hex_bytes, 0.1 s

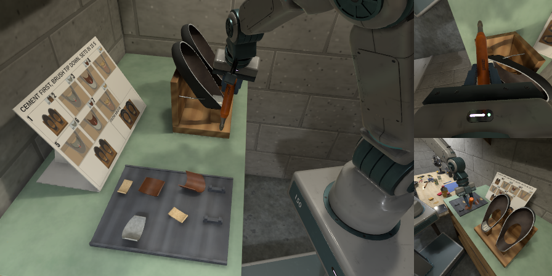R 85 436 706, -4 93 37, -98 -10 16, 25. Camera 665, 3 66 75, 100 -4 0

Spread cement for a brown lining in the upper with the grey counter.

9307FC84582A9287F8FEE
